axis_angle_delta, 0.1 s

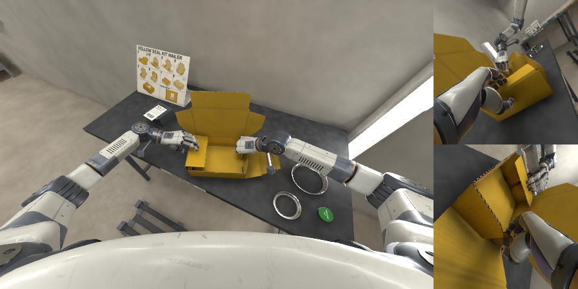R 522 -126 46, 45 -3 -89, 7 100 1, 0, tips 17 37 105, 19 51 108, 7 46 63, -10 43 56, -22 42 51. L 505 129 75, -3 -57 -82, 5 82 -57, 46, tips 16 -28 123, 21 -89 125, 4 -89 124, -13 -84 121, -27 -82 109. Base. Head 0 54. Camera 122 0 648, 59 0 -81, 0 -100 0

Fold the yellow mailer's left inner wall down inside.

right position: 0.1 0.0 -0.3; rotation: -0.41 0.89 0.19 0.3; thumb: 0.3 1.9 -1.2; index: 0.4 -1.7 -1.3; middle: 0.0 0.0 0.1; ring: 0.0 0.0 0.0; little: 0.0 0.0 0.0
left position: 0.0 0.3 -0.7; rotation: -0.87 -0.14 -0.48 0.2; gripper: 4.6; thumb: 0.0 0.2 0.0; index: 0.0 0.2 0.0; middle: 0.0 0.0 0.0; ring: 0.0 0.4 0.0; little: 0.0 0.0 0.0
base: 0.0 0.0 0.0
head: 0.1 -0.1
